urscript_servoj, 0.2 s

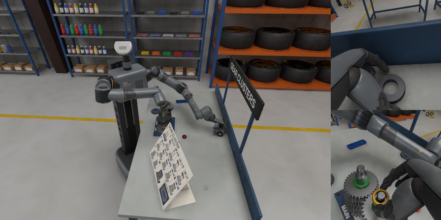R joints 98 45 -84 107 131 -50 -6, 410 103 1065, -43 -4 -90, 12 99 -10, 16, tips 18 24 123, 25 68 125, 6 45 63, -14 43 56. L joints 32 50 -39 73 21 -62 112, 700 446 864, 38 -18 -91, -31 -95 6, 49, tips 17 -2 124, 28 -91 125, 6 -43 74, -13 -40 66. Torso joints 687. Base. Camera 1331 -557 1881, -66 48 -58, 59 81 0
servoj([1.7157, 0.7880, -1.4726, 1.8723, 2.2867, -0.8756, -0.1017]) # right
rq_move(213) # right
set_thumb([0.018, 0.024, 0.123]) # right
set_index([0.025, 0.068, 0.125]) # right
set_middle([0.006, 0.045, 0.063]) # right
set_ring([-0.014, 0.043, 0.056]) # right
servoj([0.5596, 0.8785, -0.6837, 1.2656, 0.3737, -1.0750, 1.9623]) # left
rq_move(125) # left
set_thumb([0.017, -0.002, 0.124]) # left
set_index([0.028, -0.091, 0.125]) # left
set_middle([0.006, -0.043, 0.074]) # left
set_ring([-0.013, -0.040, 0.066]) # left
set_torso([0.687])
set_base([0.000, 0.000, 0.0000])

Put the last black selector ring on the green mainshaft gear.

servoj([1.6978, 0.7754, -1.4848, 1.8683, 2.2677, -0.8591, -0.1068]) # right
rq_move(254) # right
set_thumb([0.019, 0.033, 0.122]) # right
set_index([0.025, 0.059, 0.123]) # right
set_ring([-0.013, 0.043, 0.056]) # right
servoj([0.5617, 0.8742, -0.6862, 1.2567, 0.3756, -1.0716, 1.9606]) # left
set_thumb([0.016, -0.002, 0.124]) # left
set_middle([0.006, -0.044, 0.074]) # left
set_base([0.000, 0.000, -0.0002])
